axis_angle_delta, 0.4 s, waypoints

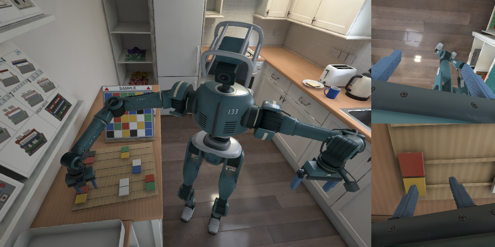R 512 -495 66, -2 0 -100, -72 69 2, 57. L 271 401 296, 0 0 -100, 34 -94 0, 110. Base. Camera 803 100 876, -73 -27 -62, -38 93 4

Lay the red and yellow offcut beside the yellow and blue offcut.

right position: 2.1 -3.8 -1.3; rotation: -0.06 -0.08 -1.00 9.6
left position: 0.0 0.0 0.0
base: 0.0 0.0 0.0
